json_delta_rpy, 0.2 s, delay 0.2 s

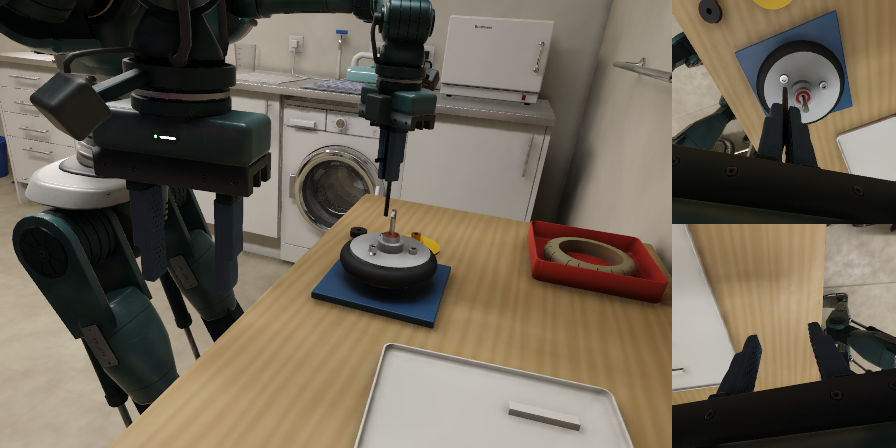R 316 -431 193, -1 -1 -100, -100 0 1, 49. L 436 -40 177, 0 -1 -100, 73 -68 0, 5. Base. Camera 477 -728 371, -15 91 -38, 98 19 6

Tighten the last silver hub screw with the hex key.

{"left": {"position": {"x": -1.4, "y": -17.5, "z": 0.2}, "rotation": {"roll": 0.1, "pitch": 0.1, "yaw": 24.0}, "grip": 0.00}}
